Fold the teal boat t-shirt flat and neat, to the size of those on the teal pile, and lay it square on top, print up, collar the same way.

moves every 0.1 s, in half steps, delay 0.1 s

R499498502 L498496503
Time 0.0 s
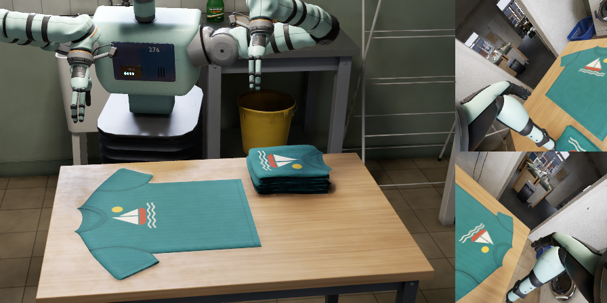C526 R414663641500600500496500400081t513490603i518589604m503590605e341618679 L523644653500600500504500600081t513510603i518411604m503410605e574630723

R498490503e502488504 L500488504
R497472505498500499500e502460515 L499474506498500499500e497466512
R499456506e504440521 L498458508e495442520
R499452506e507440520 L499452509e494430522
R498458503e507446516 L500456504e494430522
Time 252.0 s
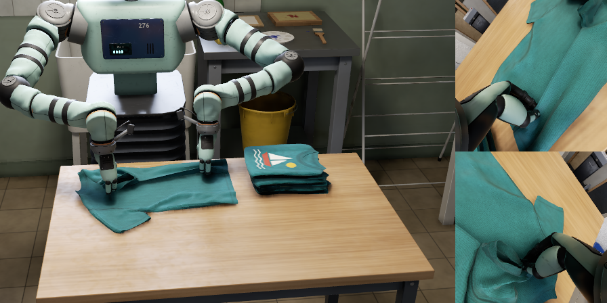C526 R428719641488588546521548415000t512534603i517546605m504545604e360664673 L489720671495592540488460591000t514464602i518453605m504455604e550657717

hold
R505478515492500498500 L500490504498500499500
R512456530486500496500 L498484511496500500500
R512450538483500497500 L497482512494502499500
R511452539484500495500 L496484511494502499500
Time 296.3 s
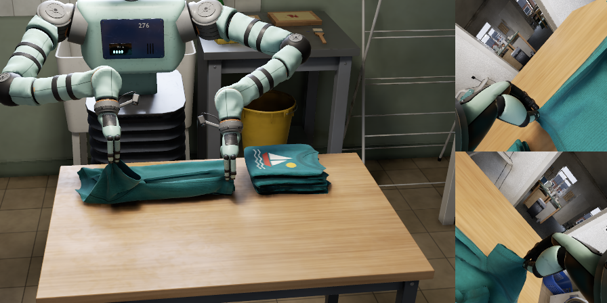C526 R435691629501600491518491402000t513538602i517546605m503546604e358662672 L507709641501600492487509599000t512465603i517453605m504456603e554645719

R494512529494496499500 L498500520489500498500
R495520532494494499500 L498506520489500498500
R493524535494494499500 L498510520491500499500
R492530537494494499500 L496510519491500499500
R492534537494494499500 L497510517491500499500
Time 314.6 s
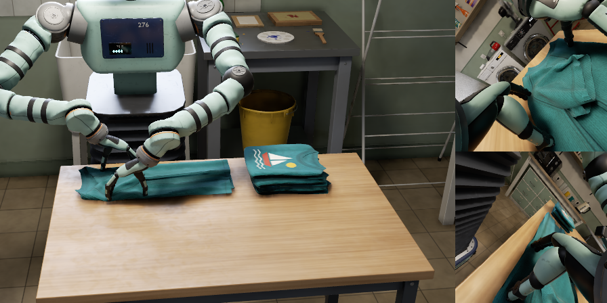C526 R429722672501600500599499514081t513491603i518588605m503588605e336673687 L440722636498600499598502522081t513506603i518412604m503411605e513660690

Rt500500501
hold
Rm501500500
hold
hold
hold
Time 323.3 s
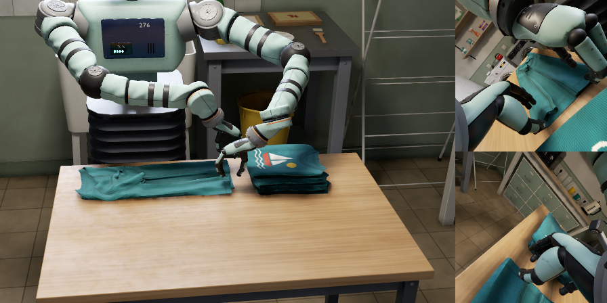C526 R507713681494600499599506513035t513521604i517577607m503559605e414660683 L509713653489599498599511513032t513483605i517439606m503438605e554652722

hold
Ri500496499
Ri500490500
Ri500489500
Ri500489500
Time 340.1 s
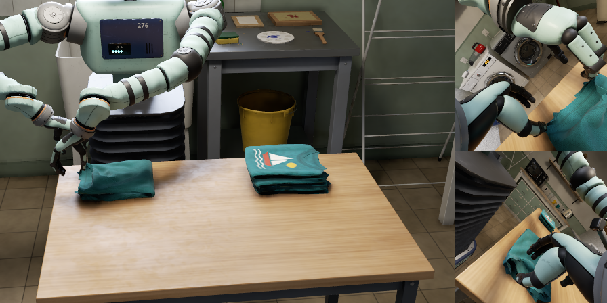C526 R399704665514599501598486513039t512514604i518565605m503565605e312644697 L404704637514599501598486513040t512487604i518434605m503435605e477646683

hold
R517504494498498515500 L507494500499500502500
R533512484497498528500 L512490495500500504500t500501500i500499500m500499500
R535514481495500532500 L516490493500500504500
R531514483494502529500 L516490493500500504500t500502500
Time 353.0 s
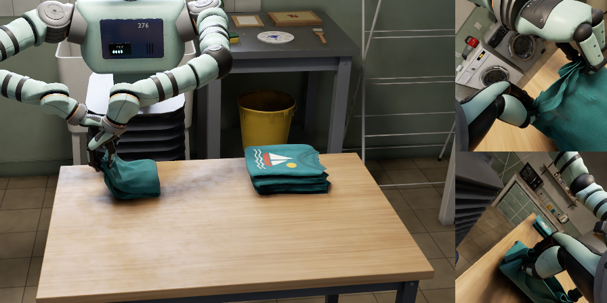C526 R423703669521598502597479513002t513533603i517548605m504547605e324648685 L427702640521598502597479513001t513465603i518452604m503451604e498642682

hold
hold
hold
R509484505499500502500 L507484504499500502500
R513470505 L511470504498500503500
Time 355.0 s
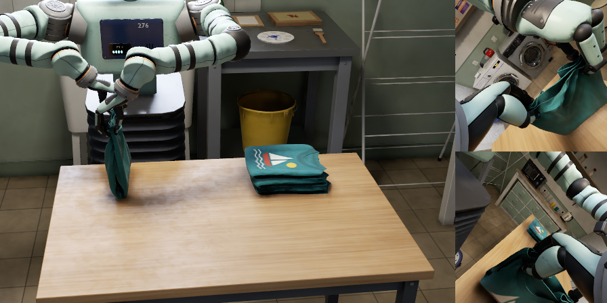C526 R428677670510599501599490513002t513533604i517548605m503547605e331629679 L432677640510599501599490513001t513465603i518452604m503451604e509630684

R503466502500500504500 L502466504500500504500
R503466502500500504500 L503466502
R503466502500500504500 L503466502500500504500
R502466504500500504500 L502464504
R502466504 L502464504500500504500
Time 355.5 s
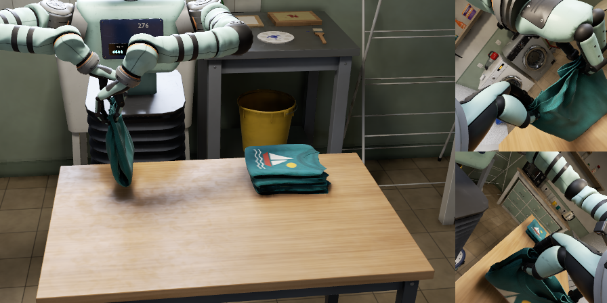C526 R429668669506600500599494513002t513532604i517548605m503547605e332623678 L432668640506600500599494513001t513465603i518452604m503451604e511626685

R501466503498500503500 L503466502500500504500
R501466503500500504500 L503466502498500503500
R503464502500500504500 L501464503500500504500
R503464502500500504500 L501466503500500504500
R503466502500500504500 L503466502500500504500
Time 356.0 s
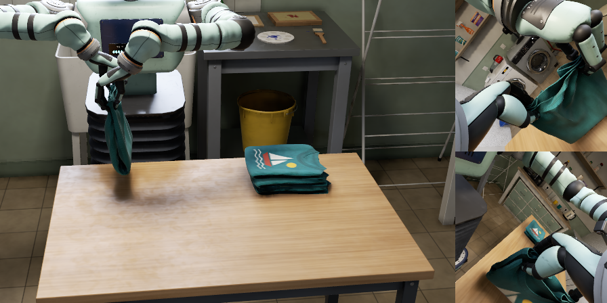C526 R429659670503600500599497513002t513532604i517548605m503547605e334617678 L433659640502600500599498513001t513465603i518452604m503451604e512623686

R502468504500500504500 L502468504500500504500
R501480503 L501480503
hold
L501496503
hold
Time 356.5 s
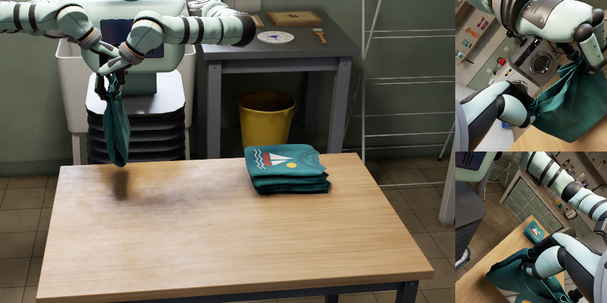C526 R429653670500600500599500513002t513532604i517548605m503547605e335613679 L433653640500600500599500513001t513465603i518452604m503451604e512621686

R501496503
hold
hold
hold
hold
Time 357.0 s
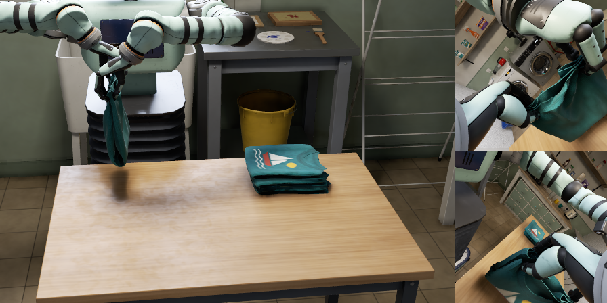C526 R429653670500600500599500513002t513532604i517548605m503547605e335613679 L433653640500600500599500513001t513465603i518452604m503451604e513621686

hold
hold
hold
hold
hold
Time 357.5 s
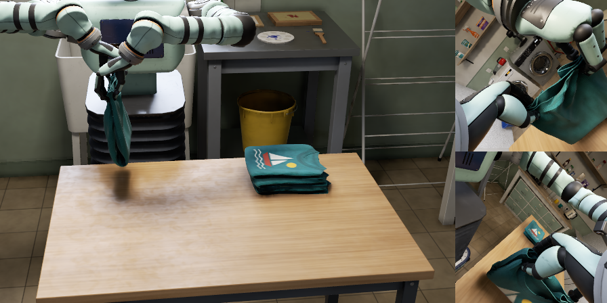C526 R429653670500600500599500513002t513532604i517548605m503547605e335613679 L433653640500600500599500513001t513465603i518452604m503451604e513621686

hold
hold
B500502500
B500508500
B500518500
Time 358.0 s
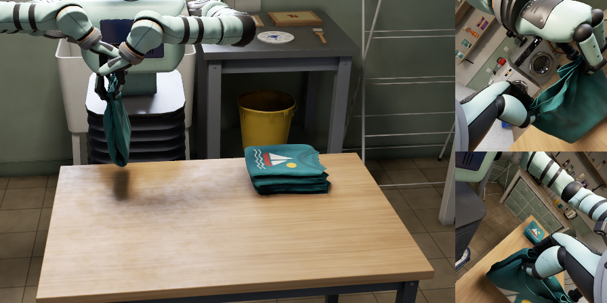C526 R429653670500600500599500513002t513532604i517548605m503547605e336613679 L433653640500600500599500513001t513465603i518452604m503451604e513621686

B500528500
B500538500
B500547500
B500553500
B500558500
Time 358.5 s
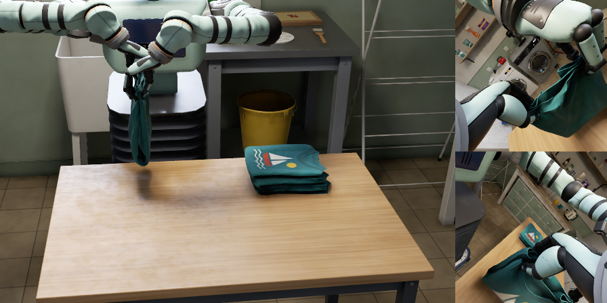C526 R450653672500600500599500513002t513532604i517548605m503547605e354613681 L454653643500600500599500513001t513465603i518452604m503451604e531621689

B500563500
B500565499
B500565499
B500564500
B500561500
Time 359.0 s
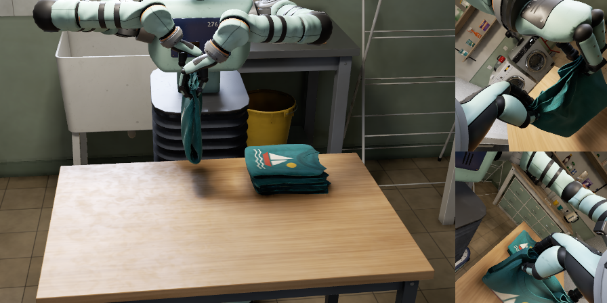C526 R485653677500600500599500513002t513532604i517548605m503547605e387613686 L488653648500600500599500513001t513465603i518452604m503451604e564621693

B500556500
B500549500
B500541500
B500533500
B500523500
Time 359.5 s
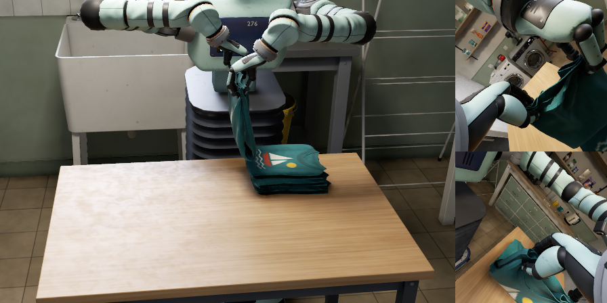C526 R513653681499600500599501513002t513532604i517548605m503547605e416613690 L516653652499600500599501513001t513465603i518452604m503451604e593621697

B500512500
hold
hold
hold
hold
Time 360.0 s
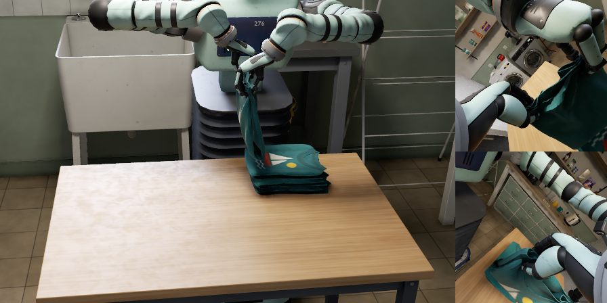C526 R516653681500600500599500513002t513532604i517548605m503547605e423613691 L520653652500600500599500513001t513465603i518452604m503451604e600621698

hold
hold
hold
hold
hold
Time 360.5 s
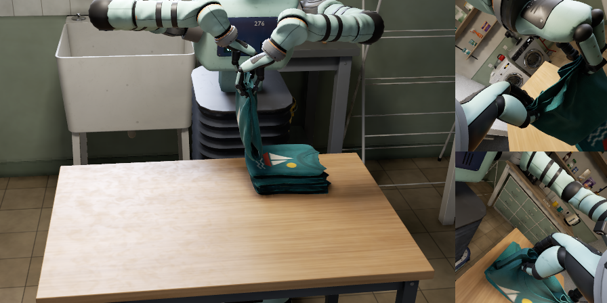C526 R517653681500600500599500513002t513532604i517548605m503547605e423613691 L520653652500600500599500513001t513465603i518452604m503451604e600621698

hold
hold
hold
hold
hold
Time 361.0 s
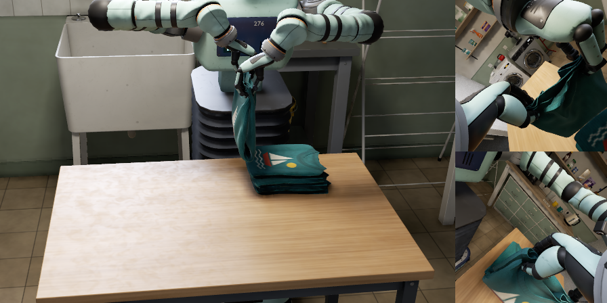C526 R516653681500600500599500513002t513532604i517548605m503547605e423613691 L520653652500600500599500513001t513465603i518452604m503451604e600621698

hold
hold
hold
hold
hold
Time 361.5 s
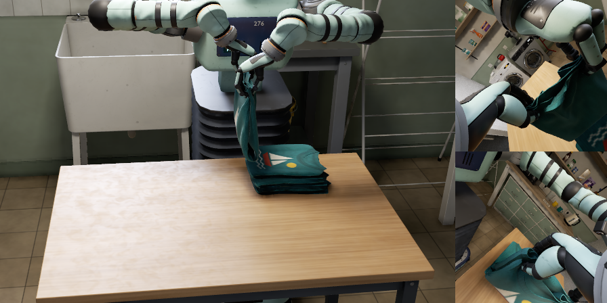C526 R516653681500600500599500513002t513532604i517548605m503547605e423613691 L520653652500600500599500513001t513465603i518452604m503451604e600621698

hold
hold
hold
hold
hold
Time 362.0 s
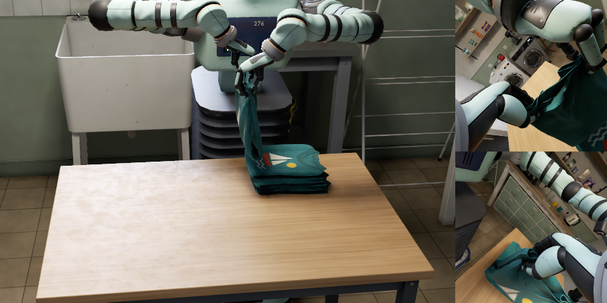C526 R516653681500600500599500513002t513532604i517548605m503547605e423613691 L520653652500600500599500513001t513465603i518452604m503451604e600621698

hold
hold
hold
R502508501 L501506503
R502518501 L502516501
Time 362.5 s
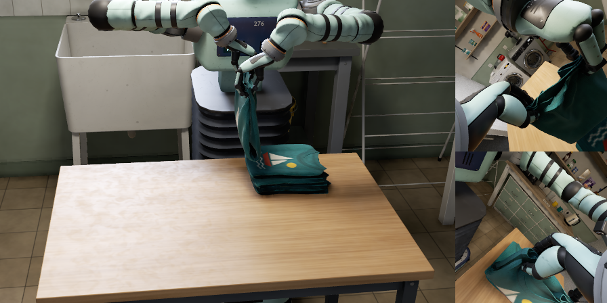C526 R516653681500600500599500513002t513532604i517548605m503547605e423613691 L520653652500600500599500513001t513465603i518452604m503451604e600621698

R502520501 L503520499
R502518501 L503520502
R503518502 L505520503
R503520502 L505520503
R503520502 L505520503
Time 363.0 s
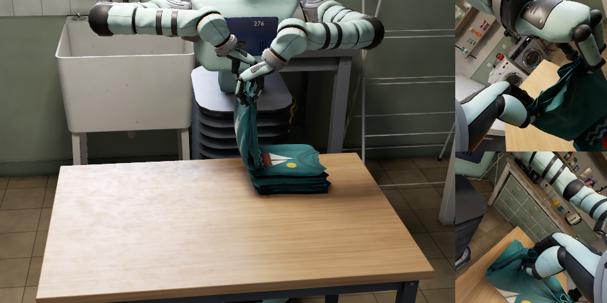C526 R517660681500600500599500513002t513532604i517548605m503547605e423616690 L521660652500600500599500513001t513465603i518452604m503451604e601624698

R505518503 L505518503
R506518501 L506516501
R508518502 L508518502
R510518503499500502500 L511518504
R513518505 L514518504501500503500
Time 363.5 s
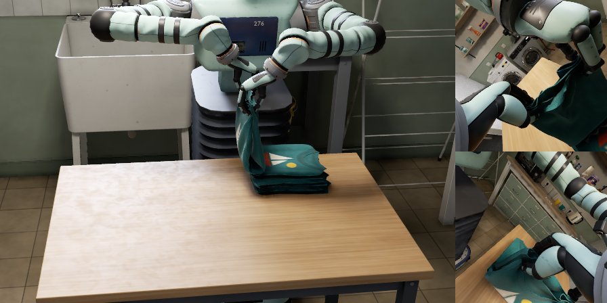C526 R518666681500600500599500513002t513532604i517548605m503547605e424620688 L522666652500600500599500513001t513465603i518452604m503451604e602628698

R516518505498500503500 L517518503500500504500
R519518504499500506500 L519518504499500506500
R521518503499500506500 L522518506499500506500
R523518504499500506500 L525518505499500506500
R526516506499500506500 L525516505499500506500
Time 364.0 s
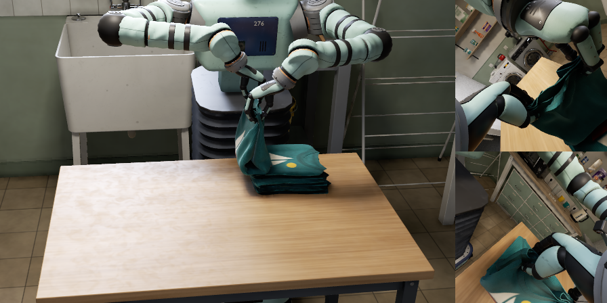C526 R523672681495600499599505513002t513532604i517548605m503547605e429622685 L527672652495600499599505513001t513465603i518452604m503451604e608634700

R528516507499500506500 L528516507500500507500
R528518507498500508500 L530518508499500509500
R531516507499500509500 L531518507499500509500
R534516506498500511500 L533516508499500509500
R534516509497500510500 L534516506499500509500
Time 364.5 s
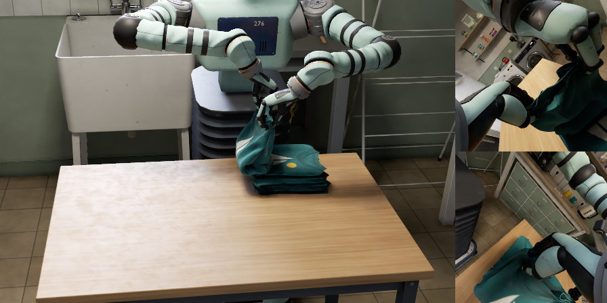C526 R531677682487599499598513513002t513532604i517547605m503547605e440622681 L535677654487599498598513513001t513465603i518452604m503451604e616640704

R536516510497500510500 L535516507498500511500
R533514508498500508500 L532516509498500511500
R520508505499500506500 L520508505e513510513
hold
hold
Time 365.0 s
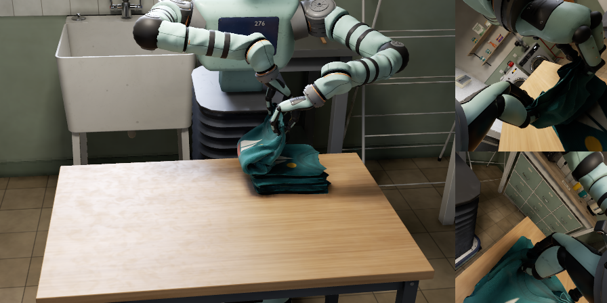C526 R539681684479598497597521513002t513532604i517547605m503547605e453622679 L543681655479598497597521513001t513465603i518452604m503451604e623646710

L496498502
hold
hold
hold
hold
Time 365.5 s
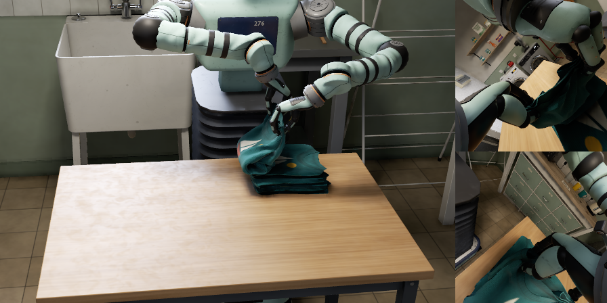C526 R538681684479598497597521513002t513532604i517547605m503547605e453622679 L542681655480598497597521513001t513465603i518452604m503451604e623646710

R496498502
hold
hold
R499496502
hold
R505500503 L505502503499500502500
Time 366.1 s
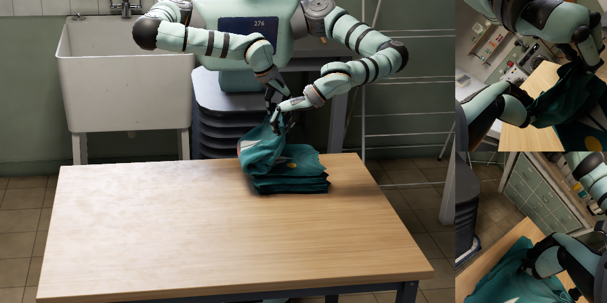C526 R538681684479598497597521513002t513532604i517547605m503547605e453622679 L542681655480598497597520513001t513465603i518452605m503451604e623646710

R514508504501500503500 L516508505500500504500
R522514506499500506500 L522514506499500506500
R525516505499500506500 L523514504499500506500
R525516505499500506500 L522514506500500504500
R522516506499500506500 L522516506500500504500
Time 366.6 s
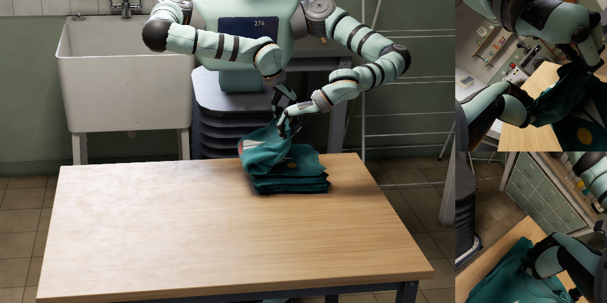C526 R543685684475597497596525513002t513532604i517547605m503547605e459623678 L547685655475597497596525513001t513465603i518452605m503451604e626649713

R519514507 L520516505499500506500
R519514507498500503500 L520516505
R519516504498500503500 L520514505500500504500
R519516504500500504500 L519514504500500504500i499513495
R519514504500500504500 L518516506500500504500
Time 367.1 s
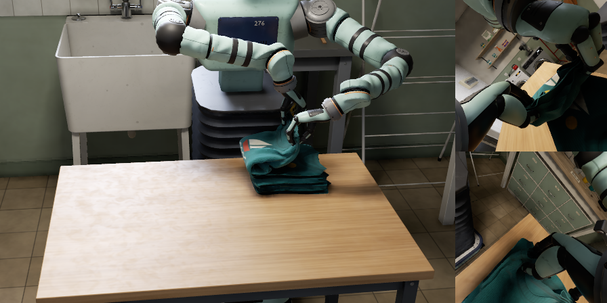C526 R549690685471595496595530513002t513532604i517547605m503547605e468625678 L554690656470595496595530513001t513465603i518452605m503451604e629654718

R519514504498500503500 L518516506500500504500
R516516505498500503500 L516514505498500503500m500505498
R516516505498500503500 L516514505498500503500
R516514505498500503500 L516514505
R514514504 L516516505501500503500
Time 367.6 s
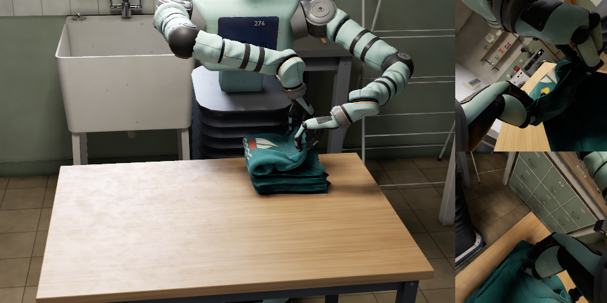C526 R555695686466594495593534513002t513532604i517547605m503547605e477627679 L559695657467594495593534512001t513465603i517452605m503451604e631659722

R514514504499500502500 L514516504500500504500
R514516504501500503500 L514516504
R514516504501500503500 L514516504499500502500
R513516505498500503500 L514514504499500502500
R509512505 L510510503501500503500
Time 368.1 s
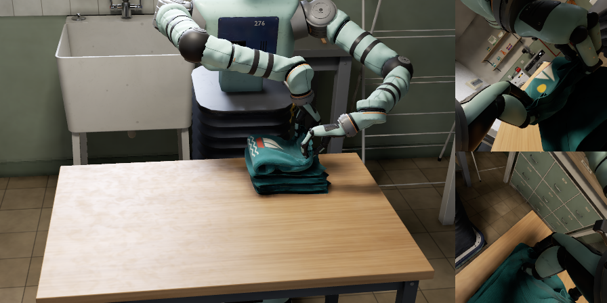C526 R559700686463593496592537513002t513532604i517547605m503547605e483631681 L563700657464593495592537512001t513465603i517452605m503451604e632662725

Ri499486494
hold
hold
hold
hold
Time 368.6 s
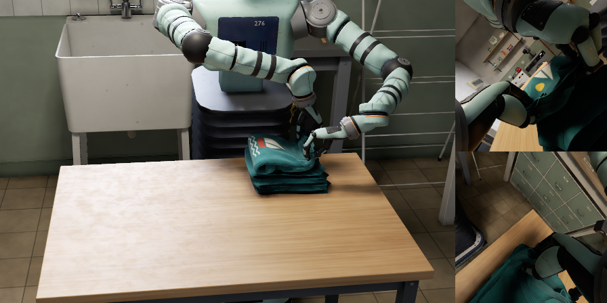C526 R560702687463593495592537512002t512532604i515547605m503547605e485632681 L564702657463593495592538512001t513465603i517452605m503451604e632664726

L496496502
hold
hold
L497498501
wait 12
R503498502 L501496503
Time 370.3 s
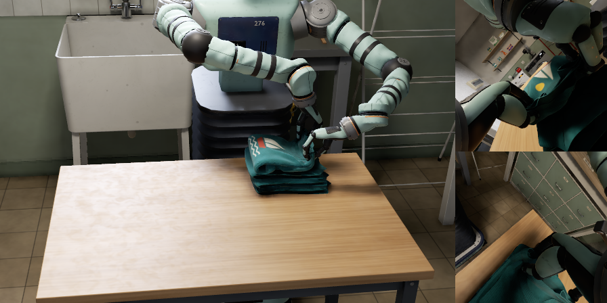C526 R560702687463593495592537512002t512532604i515547605m503547605e485632681 L564702657463593495592538512001t513465603i517452605m503451604e632664726

R505498503 L505498503
R507498504 L507498504
R508498502 L507498504
R506498501 L508498502
R505498503 L508498502
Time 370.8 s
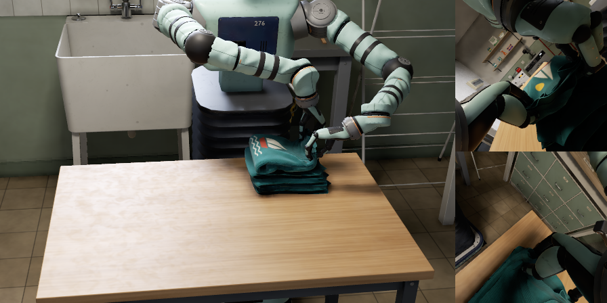C526 R562702687463593495592538512002t512532604i515547605m503547605e487632682 L566702658463593495592538512001t513465603i517452605m503451604e632664726

R507498504 L505496503e503494499
R507498504 L505498503
L503498502
R499496502
hold
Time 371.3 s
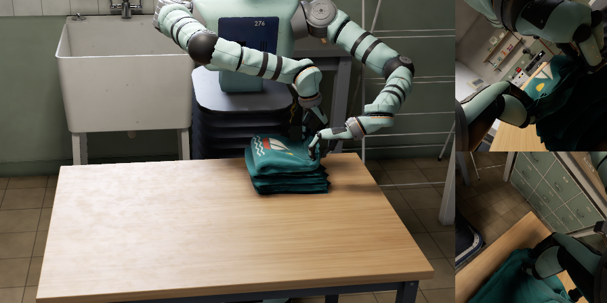C526 R564702687463593495592538512002t512532604i515547605m503547605e489633683 L568702658463593495592538512001t513465603i517452605m503451604e633663727

hold
hold
hold
R497498501
R496498502
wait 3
R488486500501500498500e489488496 L490486501499500497500
R479474497500500496500 L479474499500500496500
R476470497500500496500 L475470499500500496500
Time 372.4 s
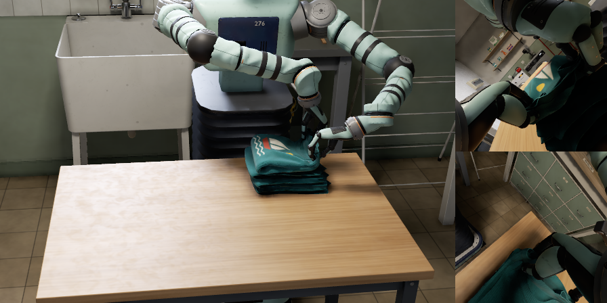C526 R563701687463593495592537512002t512532604i515547605m503547605e488631682 L567701658463593495592537512001t513465603i517452605m503451604e633662727

R475470499500500496500 L476470497500500496500
R475472499501500494500 L478470498500500493500
R476472497501500494500 L475470499
R476472497500502496500 L475470499500500496500
R476470497500502496500 L476470497501500494500
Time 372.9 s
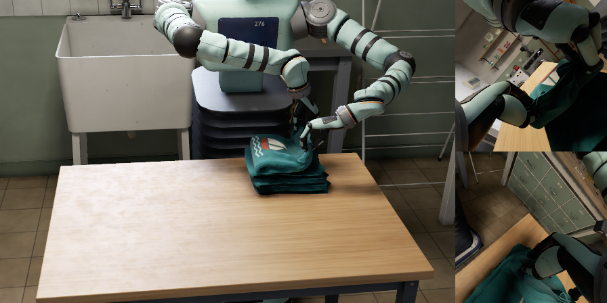C526 R557694686469595495594532513002t512532604i515547605m503547605e478627680 L561694657468595496594532512001t513465603i517452605m503451604e632657723

R475470499501500494500 L475470499501500494500
R475472499501500494500 L473472498501500494500
R473472498501500494500 L473470498501500494500
R473470498501500494500 L473468498500500493500
R472470500501500494500 L472468500500500493500
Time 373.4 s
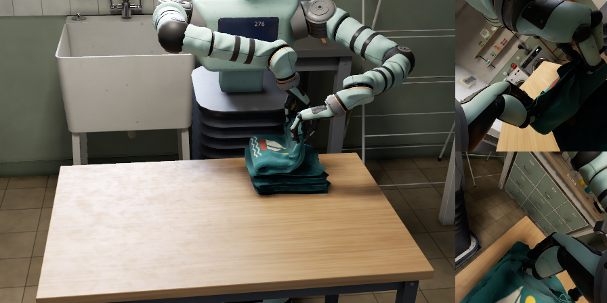C526 R551687685474597496596526512002t512532604i515547605m503547605e469623678 L555686656474596497596526513001t513465603i517452605m503451604e630652718

R470468499501500494500 L470468499500500493500
R470468499501500494500 L470470499500500493500
R472470497501500494500 L470470499502500492500e482470480
R472470497502500492500 L470468499502500492500
R470470499502500492500 L470468499500500493500
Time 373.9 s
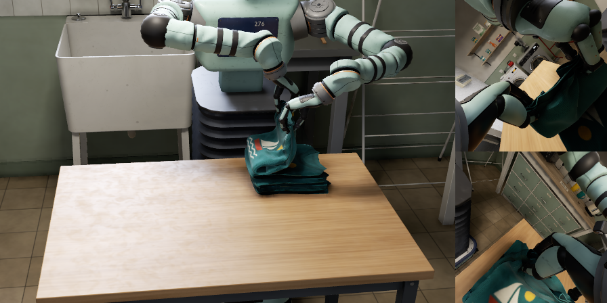C526 R544679684481598497597520513002t512532604i515547605m503547605e458620679 L548679655481598498597519513001t513465603i517452605m503451604e626644712

R470470499501500494500 L470470499500500493500
R470470499501500494500 L472472500502500492500
R470474499501500494500 L473472498501500494500
R473474498500500493500 L473472498500500493500
R473474498501500494500 L472472500500500493500
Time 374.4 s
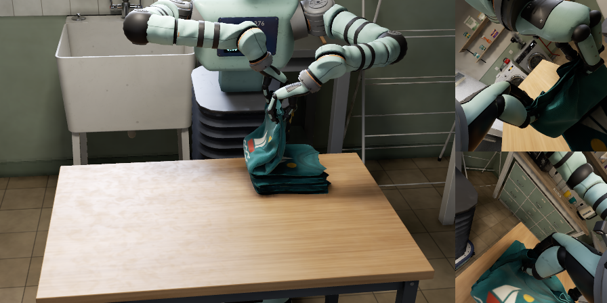C526 R536671683488599498598512513002t512532604i515547605m503547605e446619680 L540671654488599499598512513001t513465603i517452605m503451604e620637707

R473472498501500494500 L472472500500500493500
R472472500501500494500 L472472500500500493500
R472472500501500494500 L472470500501500494500
R475472499501500494500 L473472498501500494500
R475474499501500494500 L475474499500500493500t503484493
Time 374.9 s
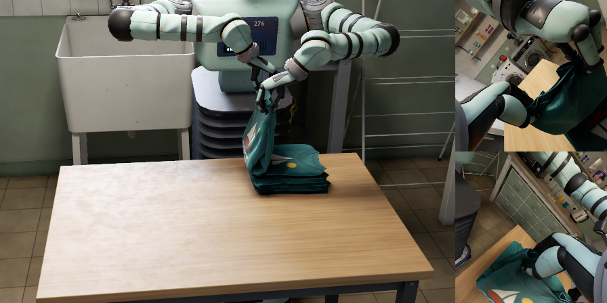C526 R529664682495600499599506513002t512532604i515547605m503547605e436617683 L533664653495600500599505513001t513465603i517452605m503451604e612630702

R475478499501500494500 L477476500
R478480498500500496500 L477478500500500496500
R479484499 L479484499
R481490500501500498500 L481490500
R484494500 L484494500
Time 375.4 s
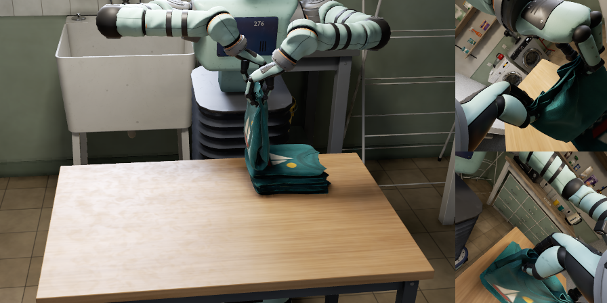C526 R522659681499600500599501513002t512532604i515547605m503547605e428617687 L526659652500600500599500513001t513465603i517452605m503451604e605625699

R486496501 L486496501
R486496501 L486496501
R486498501 L486496501
R487498502 L487496502
R488496500 L487496502
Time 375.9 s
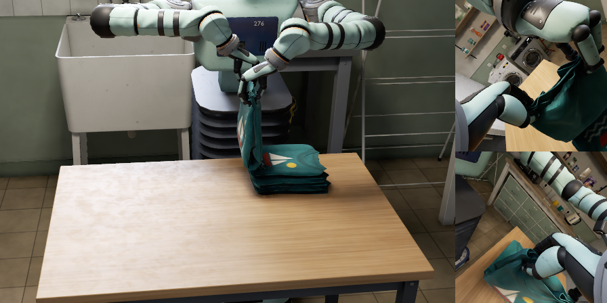C526 R518659681500600500599500513002t512532604i515547605m503547605e424618689 L522658651500600500599500513001t513465603i517452605m503451604e601625698

R488496500 L488498500
R490498501 L490498501
R490498501 L492498502
R490496501 L493496500
R493496500 L493496500
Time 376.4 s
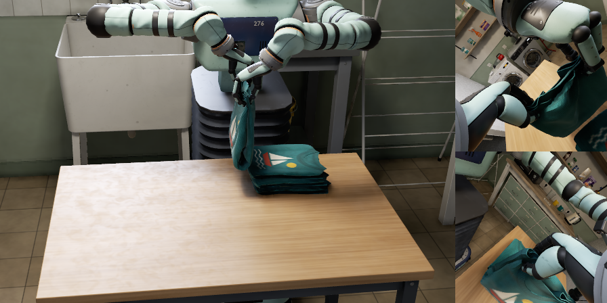C526 R514659680500600500599500513002t512532604i515547605m503547605e421618691 L518659651500600500599500513001t513465603i517452605m503451604e598625697

R496498502 L493498503
R498498503
L501496503
hold
hold
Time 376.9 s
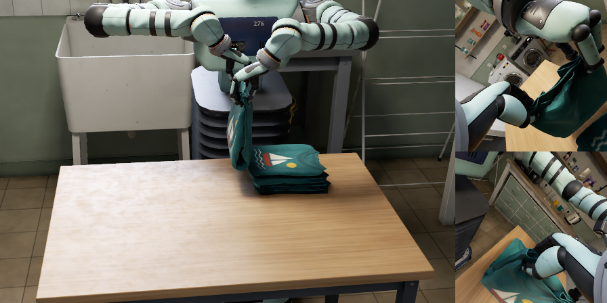C526 R513659680500600500599500513002t512532604i515547605m503547605e419618691 L517659651500600500599500513001t513465603i517452605m503451604e597625696

hold
hold
R503496502 L502498504
L504498505
hold
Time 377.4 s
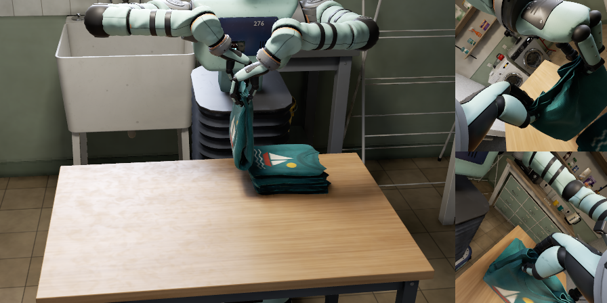C526 R513659680500600500599500513002t512532604i515547605m503547605e420618691 L517659651500600500599500513001t513465603i517452605m503451604e597625696

hold
L501496503
hold
hold
hold
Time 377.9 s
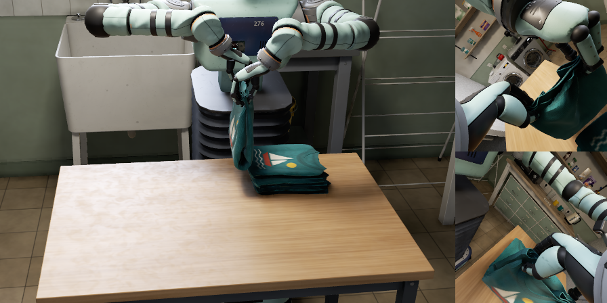C526 R513658680500600500599500513002t512532604i515547605m503547605e420618691 L517659651500600500599500513001t513465603i517452605m503451604e597625696

hold
hold
hold
hold
hold
